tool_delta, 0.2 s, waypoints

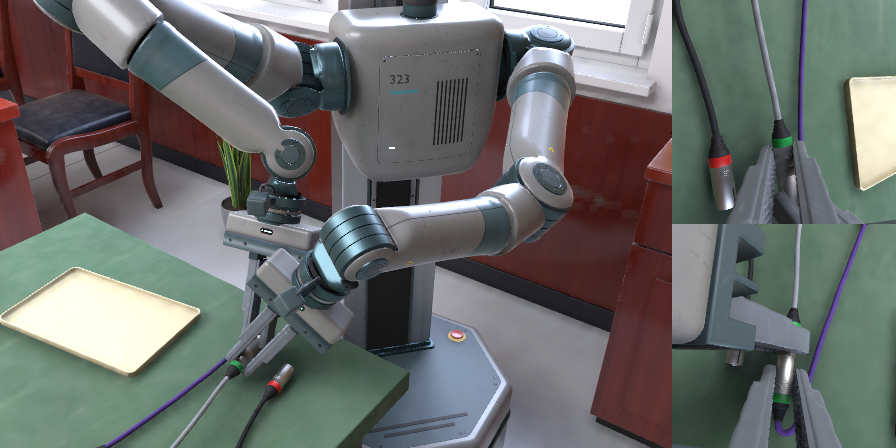R -113 620 746, -18 91 -38, -91 0 42, 18. L -128 627 706, -58 80 14, -73 -59 35, 18. Camera 659, 0 51 86, 100 1 0

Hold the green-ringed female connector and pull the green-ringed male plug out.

R495500497500500500482 L500500500500500500482
